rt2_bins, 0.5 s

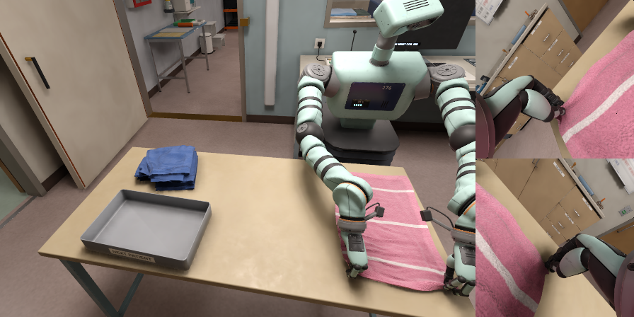R 774 -130 17, 4 1 -100, 100 7 4, 0, tips 12 41 101, 18 36 103, 4 37 104. L 775 85 22, 4 0 -100, -100 7 -4, 0, tips 13 -30 104, 18 -42 105, 3 -43 106. Base. Camera 1163 -319 653, -78 -18 -60, -19 98 -5

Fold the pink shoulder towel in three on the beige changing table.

0 123 128 152 127 124 128 255 128 128 128 128 128 128 128 128 128 121 129 149 128 125 128 255 128 128 128 128 128 128 128 128 128 128 128 128
